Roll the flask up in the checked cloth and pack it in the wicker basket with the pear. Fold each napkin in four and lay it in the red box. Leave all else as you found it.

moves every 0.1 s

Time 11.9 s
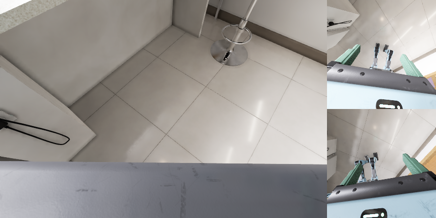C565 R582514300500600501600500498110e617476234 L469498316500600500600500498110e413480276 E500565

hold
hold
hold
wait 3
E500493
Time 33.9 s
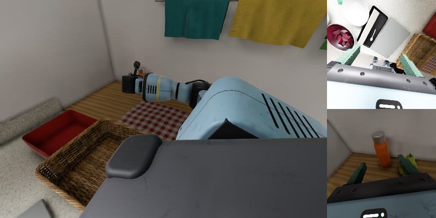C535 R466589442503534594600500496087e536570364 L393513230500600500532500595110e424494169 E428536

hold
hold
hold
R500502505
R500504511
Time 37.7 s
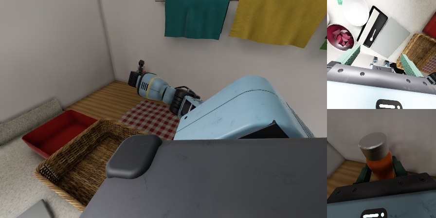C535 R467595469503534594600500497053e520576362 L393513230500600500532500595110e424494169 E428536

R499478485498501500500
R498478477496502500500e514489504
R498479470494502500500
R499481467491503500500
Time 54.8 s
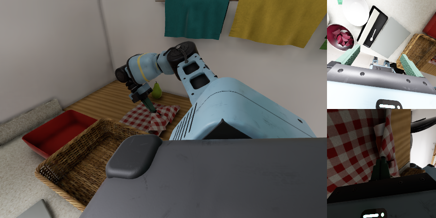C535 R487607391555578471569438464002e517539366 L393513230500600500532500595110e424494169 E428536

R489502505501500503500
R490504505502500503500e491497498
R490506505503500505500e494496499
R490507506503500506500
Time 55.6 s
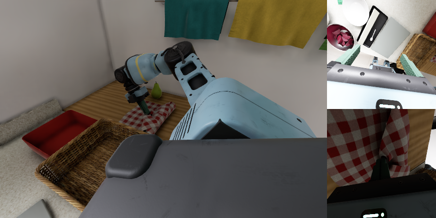C535 R479614395541588478578453459002e515539366 L393513230500600500532500595110e424494169 E428536

R501509499502500504500
R504509498502500503500
R506509497501500502500
R507507497501500502500
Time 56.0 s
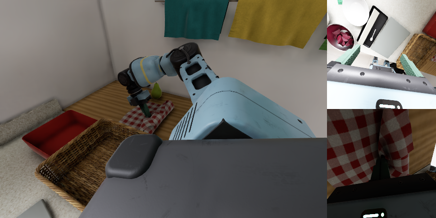C535 R480618394538590480580457458002e520540366 L393513230500600500532500595110e424494169 E428536

R506505497
R504503498
hold
hold
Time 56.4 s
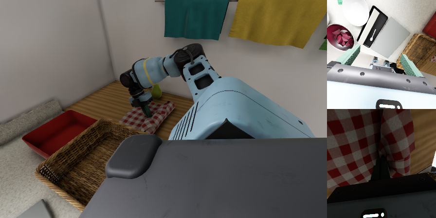C535 R482619394537591481581458458002e523540367 L393513230500600500532500595110e424494169 E428536

hold
hold
hold
hold
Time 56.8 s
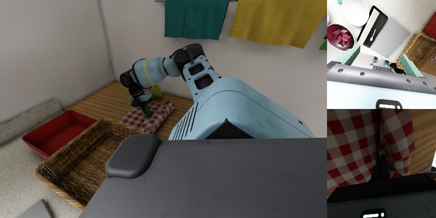C535 R482619394537591481581458458002e523540367 L393513230500600500532500595110e424494169 E428536

hold
hold
R501500500500500500512
hold
hold
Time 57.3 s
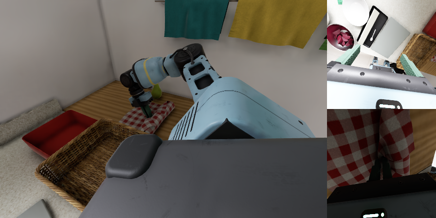C535 R482619394537591481581458458008e523540367 L393513230500600500532500595110e424494169 E428536

hold
R499500499500500500506
R499499500
R498498501
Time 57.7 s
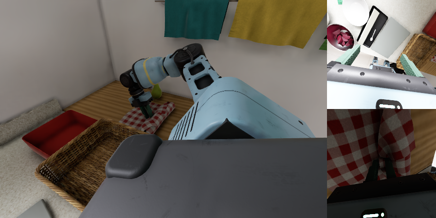C535 R482619393537591481581458458020e523540367 L393513230500600500532500595110e424494169 E428536

R498496501
R497494501
R495489502500500501500
R493484504500500502503
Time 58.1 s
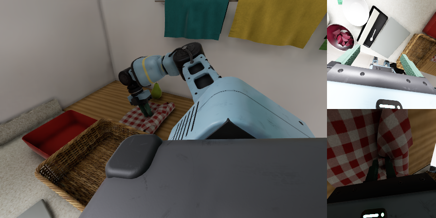C535 R480616394537591481581459458020e522539366 L393513230500600500532500595110e424494169 E428536

R493480504501500502500
R493478503501500502504
R495480503502499503500
R498483502502499503504
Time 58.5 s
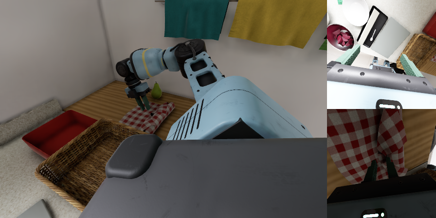C535 R478607396533593483583463458025e523537366 L393513230500600500532500595110e424494169 E428536

R500485500502497503500
R502486499503494503503
R504487498503491504500
R505487498503488504503
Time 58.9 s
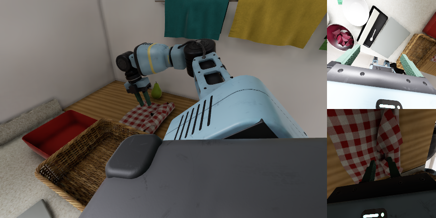C535 R478601396530595488587468462032e530537366 L393513230500600500532500595110e424494169 E428536

R506488498503486505500
R506489497502485505504
R507490496502484505500
R507491496503483505503
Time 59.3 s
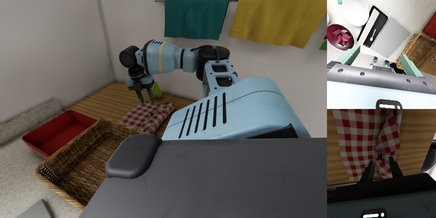C535 R481595394523597500596477484039e540542366 L393513230500600500532500595110e424494169 E428536

R507493496503483505500
R507494497503483505503
R507497497502484505500
R507499496502485504503
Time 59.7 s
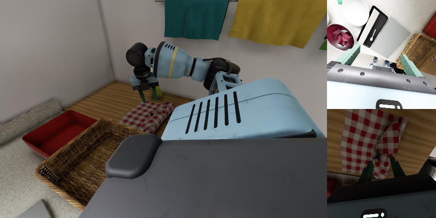C535 R484593393514599509599486508045e549553364 L393513230500600500532500595110e424494169 E428536

R506500496502486504500
R506500496502487504503
R506500496502487504500
R506500496502487504500e512516493
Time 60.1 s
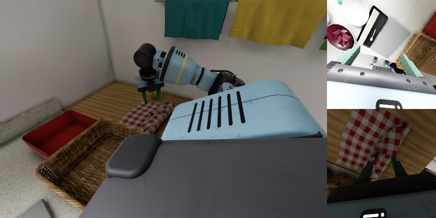C535 R487593391505599515595491529051e555563361 L393513230500600500532500595110e424494169 E428536

R506500497502487504500
R506501496502487504505
R506501496502487504500e513510492
R507501495502486503503e515504492
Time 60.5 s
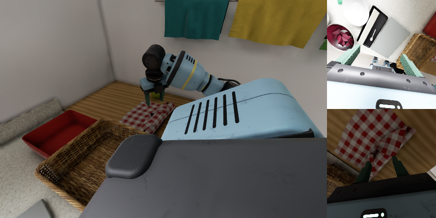C535 R489593389496598518589495545056e560569357 L393513230500600500532500595110e424494169 E428536

R507502495502486503500e514508491
R507502495501487504500e512512490
R507502496501487504500e514512489
R507502495502486504505e515506489
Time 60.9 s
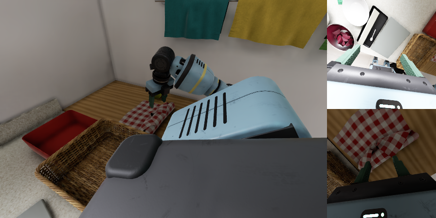C535 R492594387487597519578498562059e567573353 L393513230500600500532500595110e424494169 E428536

R507503495502487503500e515506489
R507503495502487503503
R507505495502486504500
R507505495502486504500
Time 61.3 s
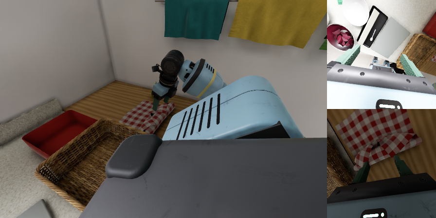C535 R496595385477595518561500579067e573577348 L393513230500600500532500595110e424494169 E428536

R507505495501488503500
R506504495501489502500
R505503496501492502500
R503503498500495501503
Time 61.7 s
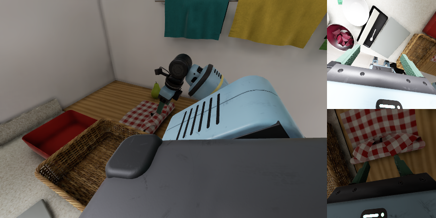C535 R499597383470594516547500588067e576582343 L393513230500600500532500595110e424494169 E428536

R501502499500498500500
hold
R500500500
hold
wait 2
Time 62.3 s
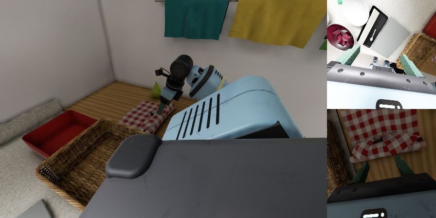C535 R499597382470594515546500589070e576582342 L393513230500600500532500595110e424494169 E428536

R501505500
R503511499
R504518498
R503523498
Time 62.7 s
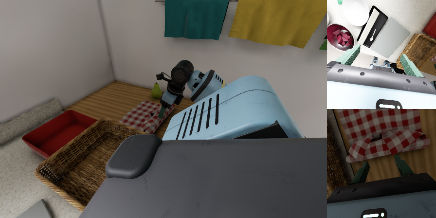C535 R500602382470594515546500589070e578584340 L393513230500600500532500595110e424494169 E428536

R502523498
R501520499
R499515501
R497510502
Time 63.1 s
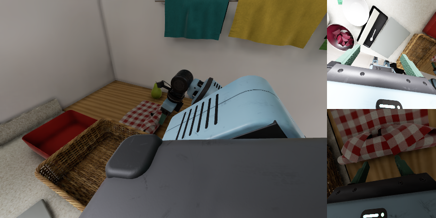C535 R500611382470594515546500589070e579587337 L393513230500600500532500595110e424494169 E428536

R496506502
R495503503
R494499504
R492496504
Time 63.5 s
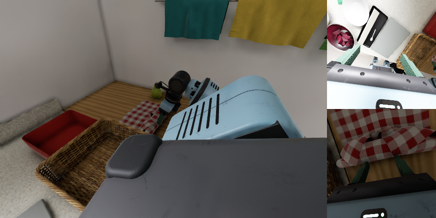C535 R498612383470594515546500589070e578586338 L393513230500600500532500595110e424494169 E428536

R491496504
R491496504
R490496505
R490497505
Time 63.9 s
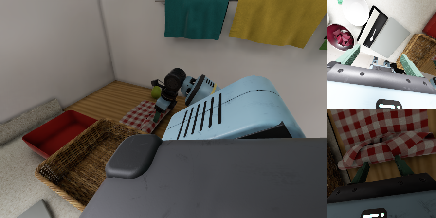C535 R493610385470594515546500589070e575584342 L393513230500600500532500595110e424494169 E428536

R490498505
R490498505
R490498505
R490499505
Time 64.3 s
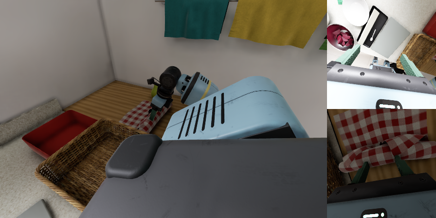C535 R489609388470594515546500589070e572582346 L393513230500600500532500595110e424494169 E428536

R490498505
R490498505
R490498505
R490499505
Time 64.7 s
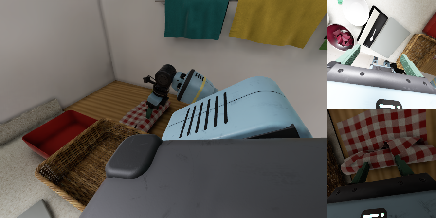C535 R485608390470594515546500589070e569579349 L393513230500600500532500595110e424494169 E428536

R490499505
R490500505e495491507
R489500506
R490501506
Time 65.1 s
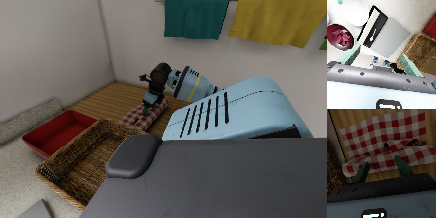C535 R480607392470594515546500589070e566575353 L393513230500600500532500595110e424494169 E428536

R489502505
R490503505
R490504505
R490504505
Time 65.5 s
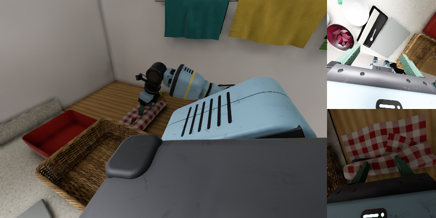C535 R476608394470594515546500589070e562572356 L393513230500600500532500595110e424494169 E428536

R491505505
R491504505
R494501503
R497497501
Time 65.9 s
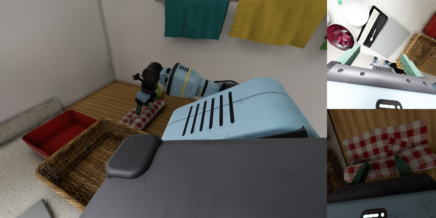C535 R473608396470594515546500589070e560569358 L393513230500600500532500595110e424494169 E428536

R499492501
R500488500
R503489498
R507491496
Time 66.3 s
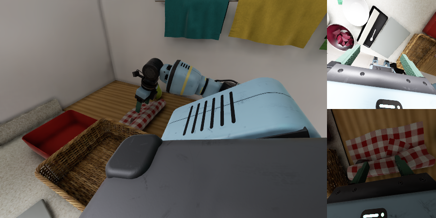C535 R473604396470594515546500589070e559569358 L393513230500600500532500595110e424494169 E428536

R513492494
R518493492
R520494490
R520495490
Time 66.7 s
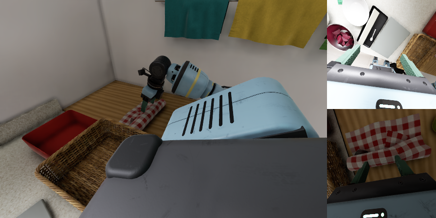C535 R481601392469594515546500589070e564574354 L393513230500600500532500595110e424494169 E428536

R515497493
R509499495
R504500497
hold
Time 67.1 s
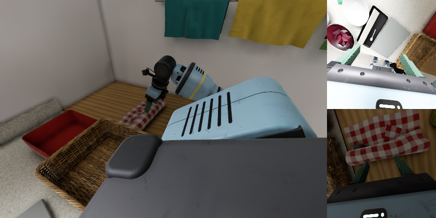C535 R485600390470594515546500589070e566578351 L393513230500600500532500595110e424494169 E428536

hold
R502504499
R505509498
R507515497
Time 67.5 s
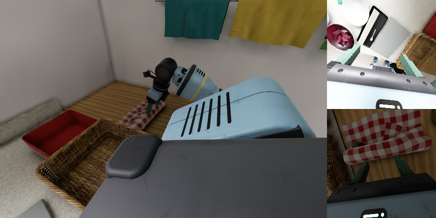C535 R486603389470594515546500589070e567579350 L393513230500600500532500595110e424494169 E428536

R508519496e510508490
R507519496e510505491
R504515498e507505493
R500511500
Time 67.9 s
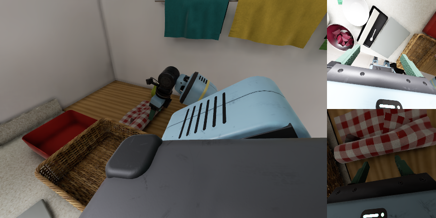C535 R488610388470594515546500589070e571582347 L393513230500600500532500595110e424494169 E428536

R497509501
R496505502
R495502503
R494499504
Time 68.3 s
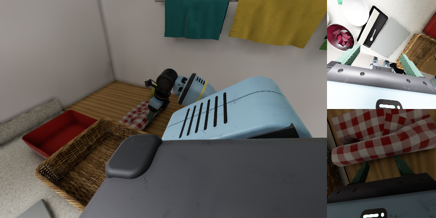C535 R486612389470594515546500589070e570582347 L393513230500600500532500595110e424494169 E428536

R492496504
R491495504
R491496505
R491497505
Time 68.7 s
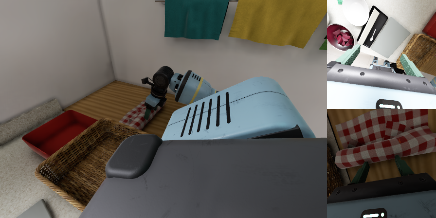C535 R483611391470594515546500589070e567579350 L393513230500600500532500595110e424494169 E428536

R490497505
R490497505
R490498505
R490498505
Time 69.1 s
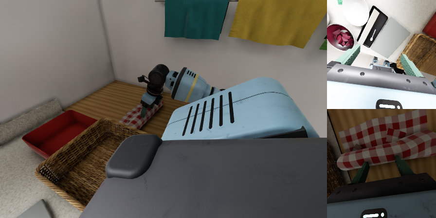C535 R478609393470594515546500589070e564576354 L393513230500600500532500595110e424494169 E428536

R490498505
R490498505
R490498505
R490498505
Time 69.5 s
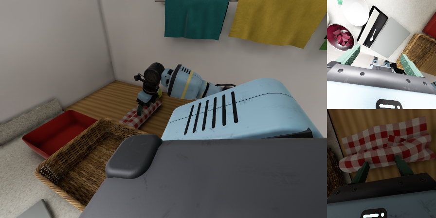C535 R474609395470594515546500589070e560572357 L393513230500600500532500595110e424494169 E428536

R490498505
R489499505
R489499505
R489499505
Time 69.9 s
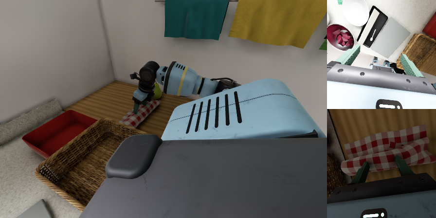C535 R469608398470594515546500589070e557567360 L393513230500600500532500595110e424494169 E428536

R490500505
R490500505
R490501505
R489502505
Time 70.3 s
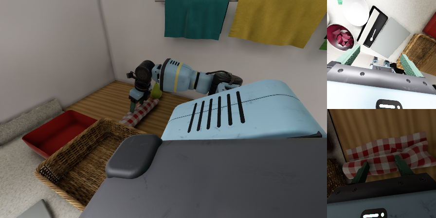C535 R465608400470594515546500589070e553561362 L393513230500600500532500595110e424494169 E428536

R489502505
R490503505
R491503505
R491504505
